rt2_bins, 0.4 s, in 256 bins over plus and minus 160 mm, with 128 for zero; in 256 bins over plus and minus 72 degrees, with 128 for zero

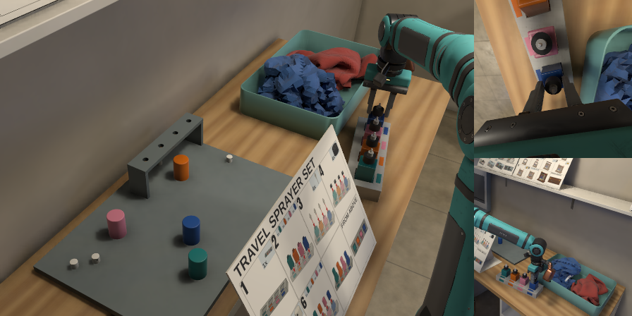R 496 -518 100, 0 0 -100, 92 39 0, 35. Base. Camera 78 595 824, 48 -61 -63, -75 -65 5

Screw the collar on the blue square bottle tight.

0 128 128 127 127 128 211 174 128 128 128
